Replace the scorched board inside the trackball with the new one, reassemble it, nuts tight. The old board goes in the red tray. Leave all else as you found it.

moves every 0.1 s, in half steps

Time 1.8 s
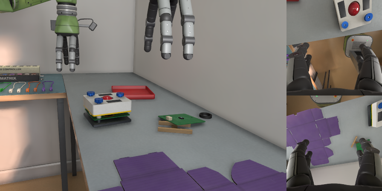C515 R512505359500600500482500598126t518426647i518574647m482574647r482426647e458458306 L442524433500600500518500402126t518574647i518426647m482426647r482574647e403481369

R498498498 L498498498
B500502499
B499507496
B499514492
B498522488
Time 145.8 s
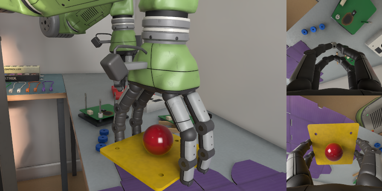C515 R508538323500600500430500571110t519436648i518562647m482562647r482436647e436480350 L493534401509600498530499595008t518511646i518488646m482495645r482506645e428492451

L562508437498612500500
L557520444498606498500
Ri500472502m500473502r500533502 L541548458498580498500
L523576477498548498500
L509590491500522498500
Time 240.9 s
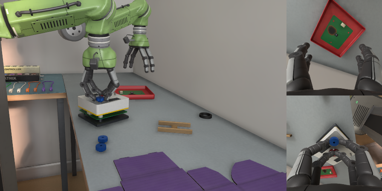C515 R472544414502598520400500508019t518483646i518518645m482506646r482495646e401492373 L497535508500600500430500572126t518573647i518427647m482427647r482573647e432495474

R511502494502620500500
R509502493500620500500
R509502491500622500500
R506502487500622500500
R502502486500622500500i499488496r500513493
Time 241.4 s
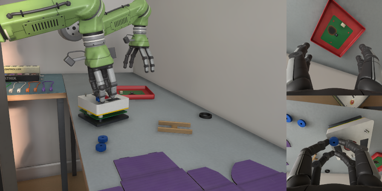C515 R475544411519598508463500593019t518482646i518517645m482506646r482495646e396496371 L497535508500600500430500572126t518573647i518427647m482427647r482573647e432495474

R500502486500620500500
R498502484500620500500
R494502485500622500500
R490502487498622500500
R488502487498620500500
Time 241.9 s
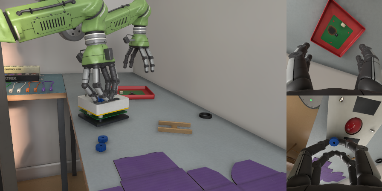C515 R474544407515598486567500575019t518482646i518517645m482506646r482495646e400496375 L497535508500600500430500572126t518573647i518427647m482427647r482573647e432495474

R487502490500620500500
R483500494500622500500t501508497i499491497m500490495r500510495
R483498496498622500500t500503499i500497499m500497498r500504498
R486498498498604500500t500499500i500501500m500501500r500499500
R496498499500522500500t500498500m500501500r500499500
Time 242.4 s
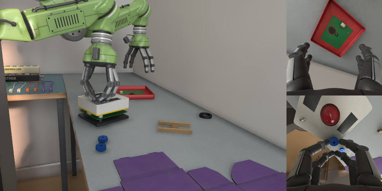C515 R471543406497598479599500486022t518481646i518519646m482507646r482493646e407495379 L497535508500600500430500572126t518573647i518427647m482427647r482573647e432495474

R506498499500434500500t500498500i500501500m500501500r500498500e485496492
R510498501500390500500t500498500i500502500m500502500r500498500
R511498505500380500500t500495500i500506500m500507500r500493500
R509500507500378500500m500513500r500487500
R507500509500380500500t500499500i500503501m500512501
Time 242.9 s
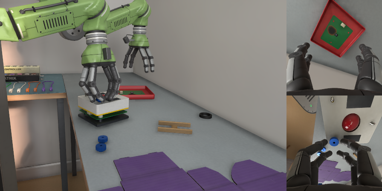C515 R474543407515598486564501577033t518476646i518524646m482516646r482484646e401495376 L497535508500600500430500572126t518573647i518427647m482427647r482573647e432495474

R506500511500380500500t500502500i500500501r500492501
R504498512502380500500i500497500
R500498512502380500500i500497500
R496500513500380498500r500499500
R494500513500380498500
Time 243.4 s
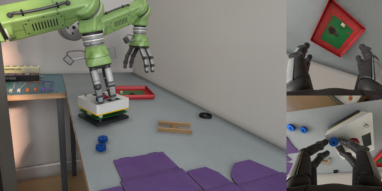C515 R475544412519598508461500592028t518478646i518522646m482522647r482479647e396496372 L497535508500600500430500572126t518573647i518427647m482427647r482573647e432495474

R491498511500380500500
R487500508500380500500
R487500506500380500500t501502500i500497500m500497500r500503500
R484500504500378500500t501505500i500495500m500495500r500505500
R484498502502378500500i500495500m500495500r500505500
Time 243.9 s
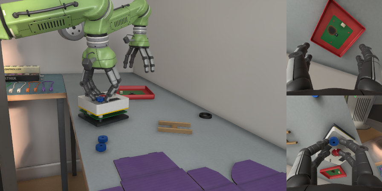C515 R471544414501598520400500506022t519481647i518519647m482518647r482481647e399493372 L497535508500600500430500572126t518573647i518427647m482427647r482573647e432495474

R484498498502380500500t500502500i500495500m500494500r500505500
R483498494500378500500t500499500i500500499m500494500r500505500
R485498490500378500500m500494500r500505500
R488498487500378500500m500494500r500505500
R490498487500380500500m500494500r500505500
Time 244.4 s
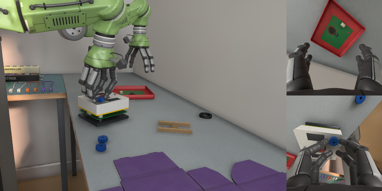C515 R468544412482598510450500413024t519480647i518519646m482510647r482489647e407487375 L497535508500600500430500572126t518573647i518427647m482427647r482573647e432495474

R492498487500378498500i500501501m500494500r500505500
R496500484502378498500m500495500r500505500
R498500484500378500500t500501499i500499500m500498499r500501499
R502498484500380500500t500506499i500492498m500493497r500507497
R504498487500396500500t500510497i500487495m500487493r500512494
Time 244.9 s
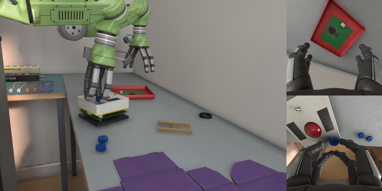C515 R468544408483598489554500416021t519482646i518519647m482505647r482493646e410480379 L497535508500600500430500572126t518573647i518427647m482427647r482573647e432495474

R500500498500478500500t500511496i500484494m500485492r500515493
R495502507500566500500e504498498 Le500502500
R493502511500612500500
R496502513500620500500m500486493
R498502512500620500500
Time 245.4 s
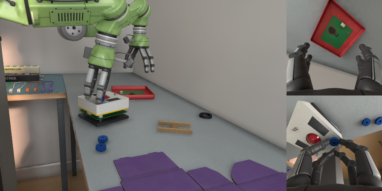C515 R467544411479598502490500401019t519483646i518518646m482504646r482493646e410481378 L497535508500600500430500572126t518573647i518427647m482427647r482573647e432495474

R502500512500620500500
R504502512500620500500
R507502509500622500500
R509500507500622500500
R511500505500622500500
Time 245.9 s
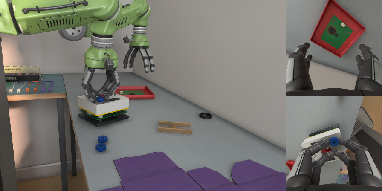C515 R470544414492598519406500465019t519483646i518518646m482504646r482493646e404489374 L497535508500600500430500572126t518573647i518427647m482427647r482573647e432495474

R510502503500622498500
R512500498500622498500
R509500495502620500500
R509500493502620500500
R509500491500622500500
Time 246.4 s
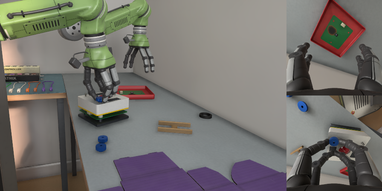C515 R474544413514598515426500568019t519482646i518518646m482504646r482493646e396494371 L497535508500600500430500572126t518573647i518427647m482427647r482573647e432495474

R506500487500622500500
R504500485500622500500
R500500486500622500500
R496500484500620500500
R494500485500620500500
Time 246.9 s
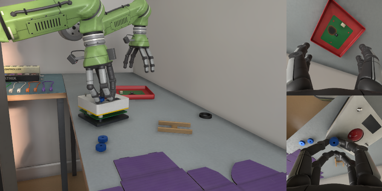C515 R475544409520598494528500596019t519482646i518518646m482504646r482493646e397496373 L497535508500600500430500572126t518573647i518427647m482427647r482573647e432495474

R490500487500622500500
R488500487500622500500
R487500490500622500500
R485498492500620500500t500508497i500490497m500489495r500511495
R483496496500620500500t500503499i500496499m500496498r500504498
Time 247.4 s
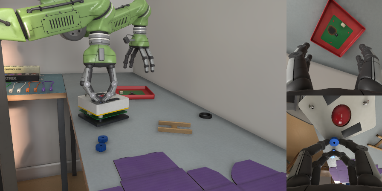C515 R472544406503598480598500517020t519482646i518518646m482504646r482493646e404495378 L497535508500600500430500572126t518573647i518427647m482427647r482573647e432495474

R484496500500612500500t500499500i500500499m500501500r500499500
R490496499500572500500t500498500i500501500m500501500r500499500
R496498499t500498500i500501500m500502500r500498500
Rt500498500i500502500m500502500r500498500
Rt500495500i500504500m500506500r500493500
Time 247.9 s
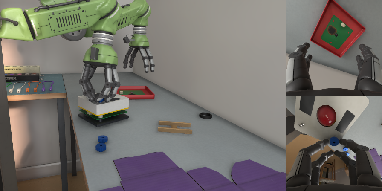C515 R470544406494598480597500475026t519479646i518521646m482508646r482490646e408494379 L497535508500600500430500572126t518573647i518427647m482427647r482573647e432495474

Rt500496500i500504500m500512500r500488500
R500498498500482500500t500499500i500502500m500513500
R506498497500436500500t500502500i500499500
R510498499500398500500r500497500
R512498502500382498500
